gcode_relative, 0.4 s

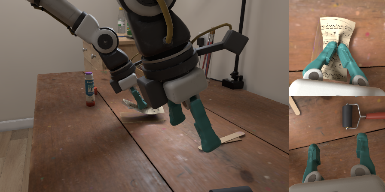R 612 -249 123, 38 0 -93, 0 -100 0, 72. L 661 80 46, 46 -10 -88, -23 -97 0, 2. Camera 433 -519 270, 35 89 -30, 93 -37 1

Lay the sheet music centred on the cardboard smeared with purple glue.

T1 G91 G1 X0.0 Y-0.1 Z0.0
T2 G91 G1 X3.9 Y8.2 Z-13.4 A0.0 B0.0 C0.2 S4.9
